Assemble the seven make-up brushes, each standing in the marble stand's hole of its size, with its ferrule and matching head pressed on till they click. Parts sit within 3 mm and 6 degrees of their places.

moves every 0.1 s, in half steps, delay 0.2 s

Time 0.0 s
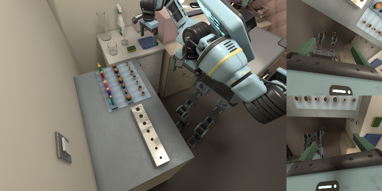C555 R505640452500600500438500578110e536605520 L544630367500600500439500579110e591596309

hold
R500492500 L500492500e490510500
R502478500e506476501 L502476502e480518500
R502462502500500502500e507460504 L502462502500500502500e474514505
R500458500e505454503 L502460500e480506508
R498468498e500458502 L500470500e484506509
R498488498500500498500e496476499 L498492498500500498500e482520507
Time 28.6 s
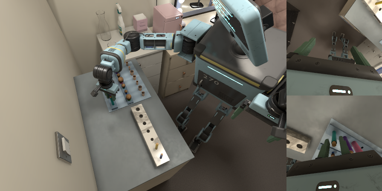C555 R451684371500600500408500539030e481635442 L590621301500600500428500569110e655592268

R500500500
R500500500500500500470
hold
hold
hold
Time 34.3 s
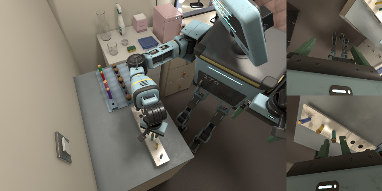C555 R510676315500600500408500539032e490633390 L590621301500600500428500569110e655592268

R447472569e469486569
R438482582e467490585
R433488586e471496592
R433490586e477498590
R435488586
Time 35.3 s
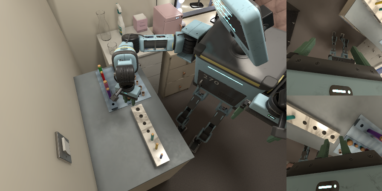C555 R479664355500600500408500539032e480629428 L590621301500600500428500569110e655592268

R433500586
R433502586
R433506586
R433508586
R435510586
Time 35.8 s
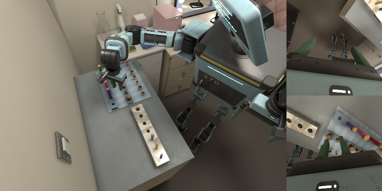C555 R461664378500600500408500539032e482628449 L590621301500600500428500569110e655592268

R435510586
R433510586
R433510586
R437510584
R440510580
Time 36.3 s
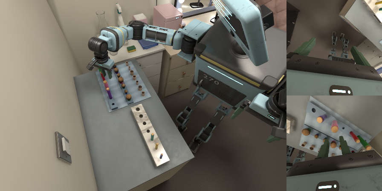C555 R442667402500600500408500539032e486629462 L590621301500600500428500569110e655592268

R451508564
R468506543
R484502521
hold
hold
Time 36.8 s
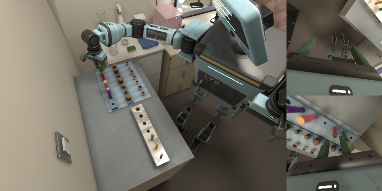C555 R429669418500600500408500539032e488629467 L590621301500600500428500569110e655592268

hold
R500518498
R500538496
R500558498
R500566500e505508509
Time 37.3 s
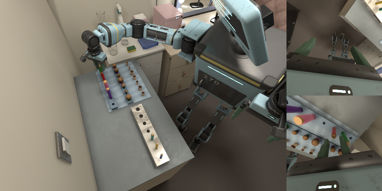C555 R429671418500600500408500539032e488629467 L590621301500600500428500569110e655592268

R500554500e503502506
R500532500
R500514500
hold
hold
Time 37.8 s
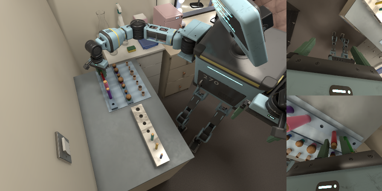C555 R429684418500600500408500539032e489631468 L590621301500600500428500569110e655592268

R500500500500500500468
hold
hold
hold
hold
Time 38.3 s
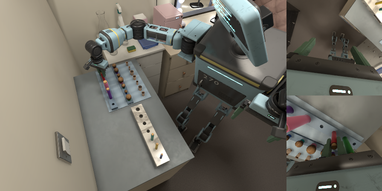C555 R429684418500600500408500539017e489631468 L590621301500600500428500569110e655592268

hold
R500482500
R500460498
R504432498
R510412499
R528408501
R546418499
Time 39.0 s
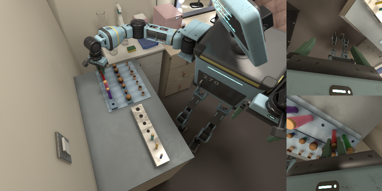C555 R429676418500600500408500539016e489630468 L590621301500600500428500569110e655592268

R559446488
R567474472
R569494449
R567504428
R565510416498500498500
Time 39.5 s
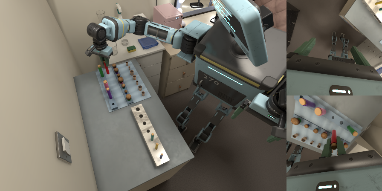C555 R442658415499600500408499539016e491627472 L590621301500600500428500569110e655592268

R561514412e481500464
R559516411e478498456
R559516411e477500447
R559516413e477504443
R557514413
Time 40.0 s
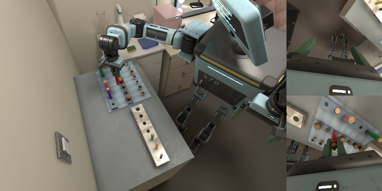C555 R460661394500600500408500539016e487627464 L590621301500600500428500569110e655592268

R557516411
R557516411
R557516413
R557516413
R557516413500500500500e495500413
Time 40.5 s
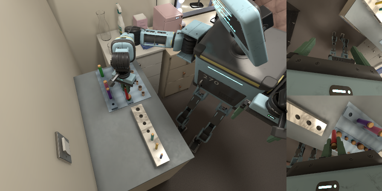C555 R476665370500600500408500539016e481629445 L590621301500600500428500569110e655592268

R559516413e499498411
R559514411
R559516411
R555514413
R552516419
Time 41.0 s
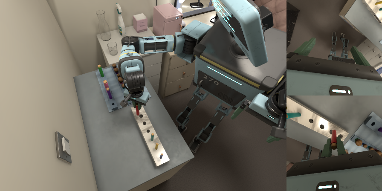C555 R493669346500600500408500539016e480630421 L590622301500600500428500569110e655592268

R542512438
R528506459
R514502479
hold
hold
